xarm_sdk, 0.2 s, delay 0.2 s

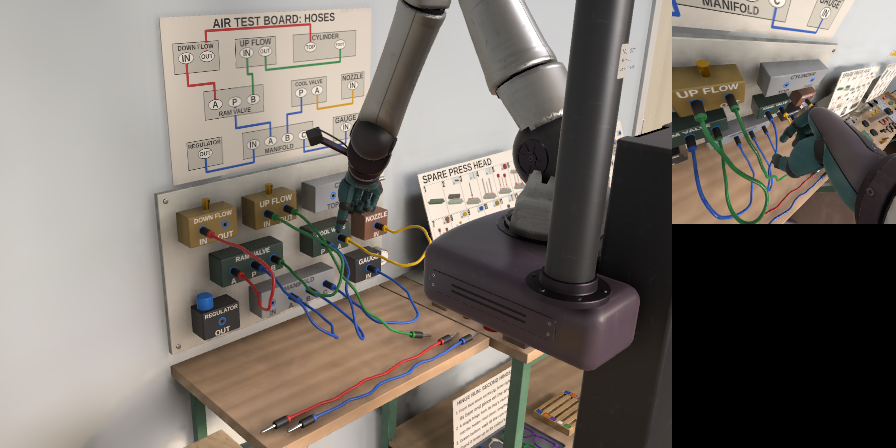R 536 -42 1138, 20 20 -96, 63 -77 -3, 11, tips 15 29 125, 15 65 125, 7 44 74, -10 40 66, -21 40 59. Base. Camera -405 790 1604, 71 -61 -35, -66 -75 0
arm.set_servo_cartesian([536.0, -42.2, 1137.6, -178.4, -16.1, 38.8])
arm.set_gripper_position(93)
arm.move_thumb(15.1, 28.7, 124.5)
arm.move_index(15.4, 65.0, 125.2)
arm.move_middle(6.6, 43.5, 74.2)
arm.move_ring(-10.1, 40.1, 66.2)
arm.move_little(-21.3, 39.5, 59.1)
base.move(0.0, 0.0, 0.0)

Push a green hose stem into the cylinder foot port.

arm.set_servo_cartesian([511.5, -58.5, 1094.8, -181.4, -7.5, 58.8])
arm.set_gripper_position(89)
arm.move_thumb(15.3, 28.8, 124.6)
arm.move_index(15.1, 65.1, 124.9)
arm.move_middle(6.6, 43.1, 73.9)
arm.move_ring(-10.1, 40.0, 66.1)
arm.move_little(-21.4, 39.6, 59.0)
base.move(0.1, 0.0, 0.0)
